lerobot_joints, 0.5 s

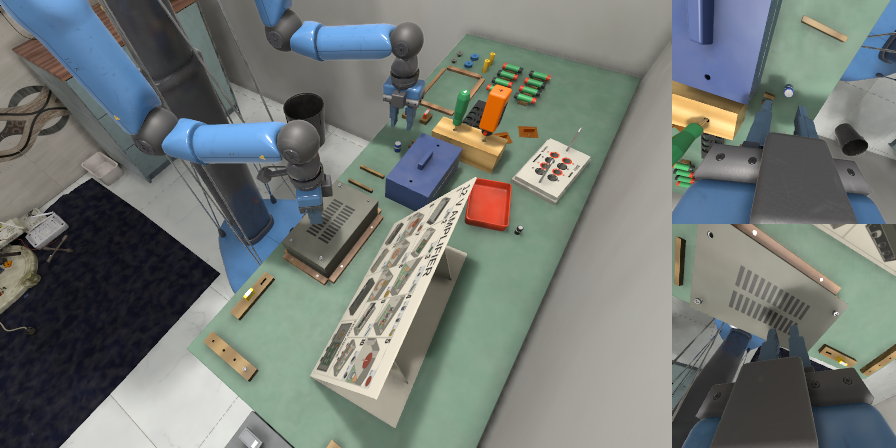R joints -19 2 100 0 -102 -21, 425 -94 127, 0 0 -100, 65 -76 0, 18. L joints 13 -1 101 2 -98 -92, 427 286 111, 4 -2 -100, -98 -18 -3, 34. Torso joints 816. Base. Camera 782 -399 780, -39 39 -83, 80 59 -9
{"right_j1.pos": -19.5, "right_j2.pos": 1.9, "right_j3.pos": 100.3, "right_j4.pos": -0.2, "right_j5.pos": -102.5, "right_j6.pos": -20.8, "right_grip.pos": 19, "left_j1.pos": 12.5, "left_j2.pos": -1.3, "left_j3.pos": 101.0, "left_j4.pos": 1.8, "left_j5.pos": -98.0, "left_j6.pos": -91.9, "left_grip.pos": 37, "t1.pos": 816.4, "forward.pos": 0.0, "left.pos": 0.0, "turn_left.pos": 0.0}

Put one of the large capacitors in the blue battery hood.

{"right_j1.pos": -36.0, "right_j2.pos": 6.7, "right_j3.pos": 91.8, "right_j4.pos": 0.3, "right_j5.pos": -98.6, "right_j6.pos": -4.2, "right_grip.pos": 19, "left_j1.pos": 11.2, "left_j2.pos": -1.4, "left_j3.pos": 93.1, "left_j4.pos": 0.1, "left_j5.pos": -91.5, "left_j6.pos": -100.8, "left_grip.pos": 37, "t1.pos": 816.4, "forward.pos": -0.1, "left.pos": 0.1, "turn_left.pos": 0.0}
